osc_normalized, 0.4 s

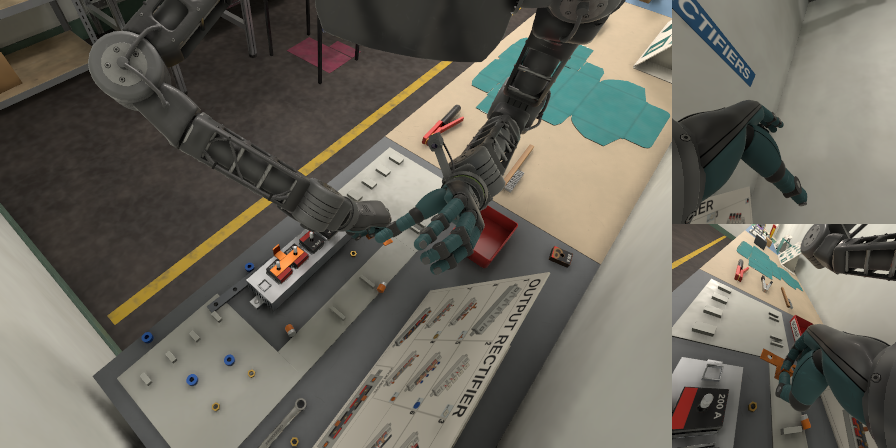R 243 23 72, -7 9 -99, -67 74 12, 0, tips 17 38 107, 19 51 109, 7 44 63, -10 42 56. L 460 93 395, 77 -62 -15, -50 -44 -75, 96, tips 15 12 123, 21 -106 124, 4 -106 125, -13 -107 122. Base. Camera 745 87 805, -56 -16 -81, -30 95 3

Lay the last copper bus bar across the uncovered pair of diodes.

[0.041, -0.117, 0.096, 0.005, 0.005, 0.745, 1.00, 0.000, 0.000, 0.000, 0.000, 0.000, 0.000, 0.000, 0.000, 0.000, 0.000, 0.000, 0.000, 0.000, 0.000, 0.000, 0.000, 0.000, 0.000, -1.00, 0.000, 0.000, 0.000, 0.000, 0.000, 0.000, 0.000, 0.000, 0.000, 0.000, 0.000, 0.000, 0.000, 0.000, 0.000]
